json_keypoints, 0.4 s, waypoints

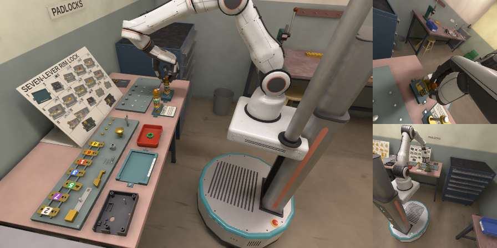R 572 -6 944, -2 -2 -100, -72 -69 3, 20, tips 21 47 176, 33 90 178, 9 86 177, -14 57 88, -30 57 79. Base. Camera 142 845 1443, 26 -72 -65, -93 -36 3
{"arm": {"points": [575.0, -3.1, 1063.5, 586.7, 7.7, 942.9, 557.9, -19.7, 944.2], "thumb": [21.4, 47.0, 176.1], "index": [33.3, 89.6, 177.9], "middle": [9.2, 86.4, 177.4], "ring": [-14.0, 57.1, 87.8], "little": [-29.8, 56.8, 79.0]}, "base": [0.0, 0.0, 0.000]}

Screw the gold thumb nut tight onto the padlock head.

{"arm": {"points": [575.8, -6.6, 1063.7, 583.7, -5.0, 943.5, 561.7, -9.4, 944.1], "thumb": [22.4, 60.4, 172.1], "index": [32.3, 82.6, 176.0], "middle": [8.6, 79.9, 174.5], "ring": [-13.9, 58.6, 81.4], "little": [-29.8, 58.4, 74.1]}}
